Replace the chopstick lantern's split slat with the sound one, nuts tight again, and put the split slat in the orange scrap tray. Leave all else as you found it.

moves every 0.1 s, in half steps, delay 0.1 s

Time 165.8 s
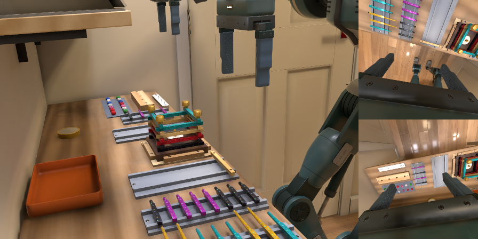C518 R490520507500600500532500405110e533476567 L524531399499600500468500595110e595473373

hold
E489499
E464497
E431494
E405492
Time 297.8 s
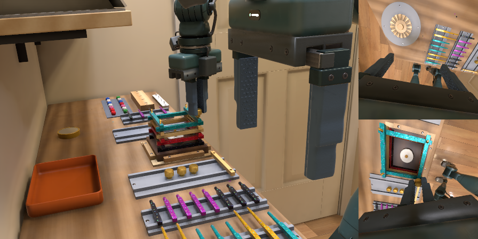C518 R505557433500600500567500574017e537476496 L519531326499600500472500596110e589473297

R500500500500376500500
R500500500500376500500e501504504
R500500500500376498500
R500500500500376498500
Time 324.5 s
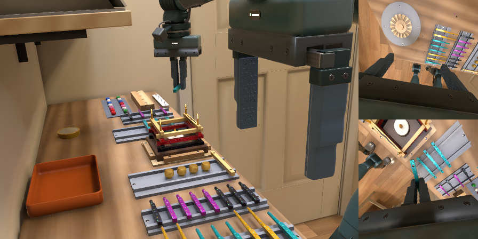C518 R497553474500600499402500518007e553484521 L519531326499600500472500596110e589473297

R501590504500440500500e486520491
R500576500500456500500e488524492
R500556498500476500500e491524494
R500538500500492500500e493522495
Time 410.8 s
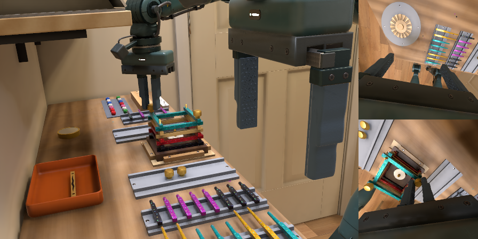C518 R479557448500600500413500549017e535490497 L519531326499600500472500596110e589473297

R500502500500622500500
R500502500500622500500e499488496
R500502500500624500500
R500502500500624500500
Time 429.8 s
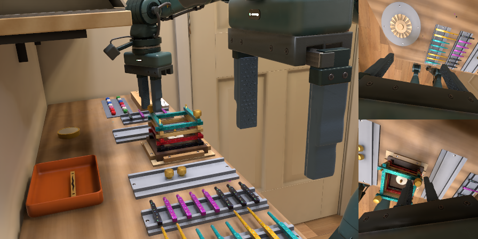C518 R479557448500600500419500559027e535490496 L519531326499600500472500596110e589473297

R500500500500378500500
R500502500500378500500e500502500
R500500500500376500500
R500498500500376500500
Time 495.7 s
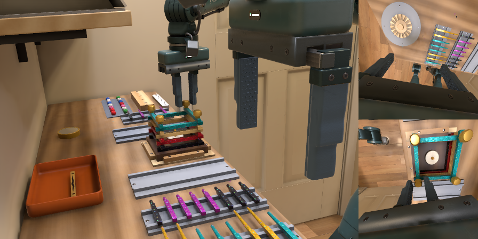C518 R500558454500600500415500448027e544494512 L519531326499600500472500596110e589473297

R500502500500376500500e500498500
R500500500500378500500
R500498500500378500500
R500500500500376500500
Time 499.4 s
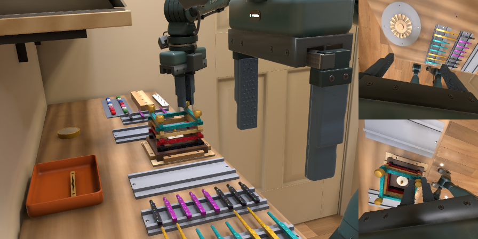C518 R499558454500600500577500564017e544493512 L519531326499600500472500596110e589473297

R500500500500594500500
R500500500500568500500
R500500500500538500500
R500500500500514500500
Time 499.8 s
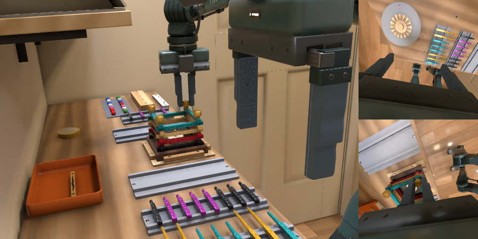C518 R500558454500600500600500508017e544494513 L519531326499600500472500596110e589473297

hold
hold
R500500500500502500510
hold
R500500500500500500500
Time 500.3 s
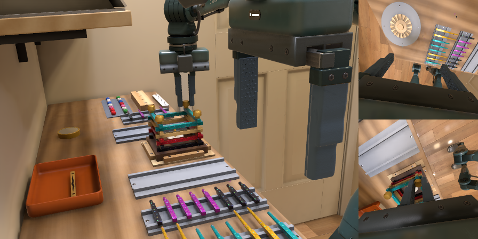C518 R500558454500600500600500506018e544494513 L519531326499600500472500596110e589473297

hold
R500488500
R500468500
R502456502500480500540e502478502
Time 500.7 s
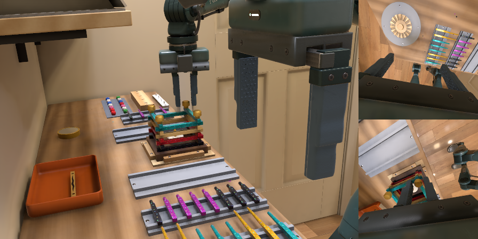C518 R500557454500600500600500506027e544494513 L519531326499600500472500596110e589473297

R505458503500442500540
R507464505500412500540
R510470508500398500540
R514474509500396500540
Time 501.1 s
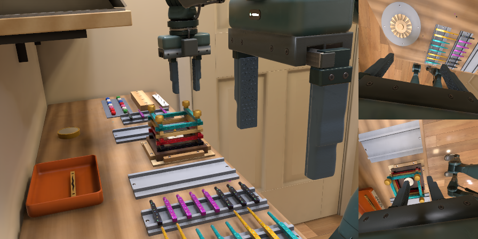C518 R500549454500600500591500541045e545490514 L519531326499600500472500596110e589473297

R517480513502394500536
R519482513500396500500
R521484514500396500500e518496519
R523488516500396500500e518494517
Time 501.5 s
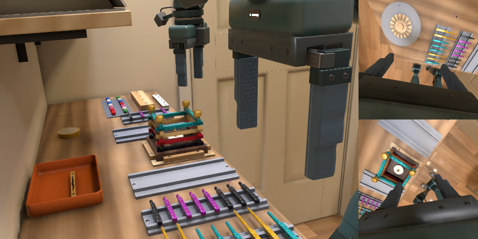C518 R504544457500600500538500593081e548490517 L519531326499600500472500596110e589473297

R524488518500394500500e520494518
R524490518502394498500
R524488518500396500500
R523490516500396500500
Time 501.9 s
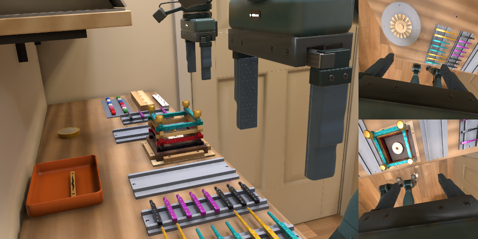C518 R509541460500600500463500593090e552489521 L519531326499600500472500596110e589473297

R524490518500396500500
R524490518500394500500
R526488517500396498500
R523488516502400498500
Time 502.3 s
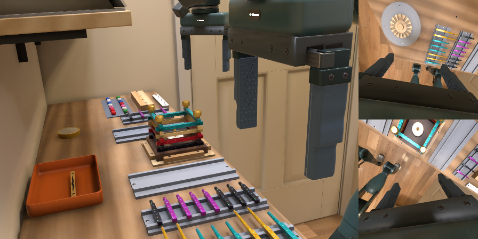C518 R514539464499600500409499541090e557491525 L519531326499600500472500596110e589473297

R521490514502404500500e519498515
R516494511500424500500e516494511
R507496505500464500500
hold
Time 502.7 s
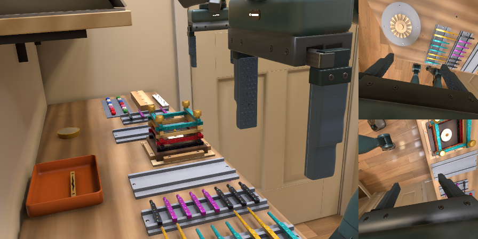C518 R518537467500600500403500476090e561490528 L519531326499600500472500596110e589473297

R500500500
hold
hold
hold
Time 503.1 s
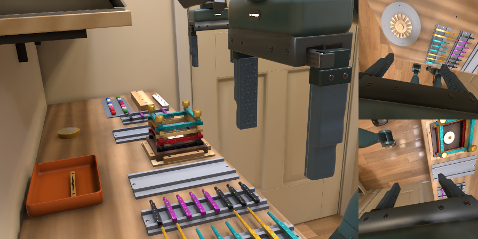C518 R519537467500600500404500472090e561490528 L519531326499600500472500596110e589473297

hold
hold
hold
hold
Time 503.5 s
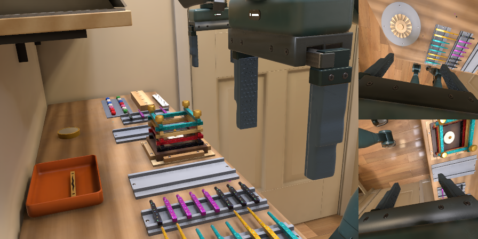C518 R519537467500600500404500473090e561490528 L519531326499600500472500596110e589473297

hold
hold
hold
hold
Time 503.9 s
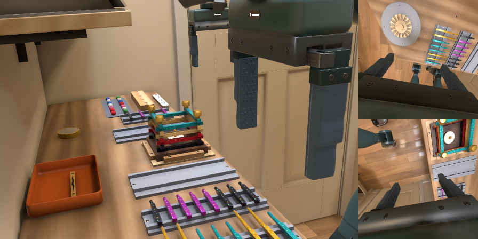C518 R519537467500600500404500473090e561490528 L519531326499600500472500596110e589473297

done
